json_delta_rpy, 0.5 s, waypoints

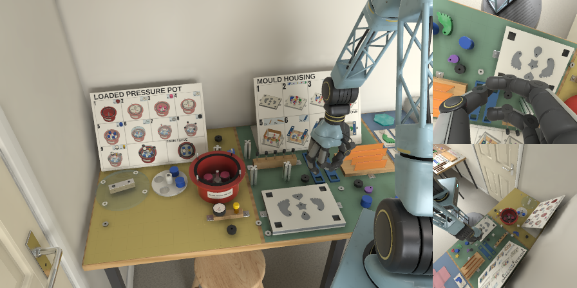R 338 -394 125, -3 11 -99, 63 77 6, 44, tips 0 -35 176, 30 -20 143, 0 33 178, -30 -20 143. Camera 137 536 974, 43 -64 -64, -85 -53 -4

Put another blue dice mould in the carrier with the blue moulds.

{"arm": {"position": {"x": -128.9, "y": -42.7, "z": -24.1}, "rotation": {"roll": -0.1, "pitch": -0.1, "yaw": -1.1}, "thumb": {"thumb_x": 0.0, "thumb_y": -0.6, "thumb_z": 0.1}, "index": {"index_x": 0.0, "index_y": 0.1, "index_z": -0.7}, "middle": {"middle_x": 0.0, "middle_y": 0.5, "middle_z": -0.2}, "ring": {"ring_x": 0.0, "ring_y": -0.2, "ring_z": -0.4}}}
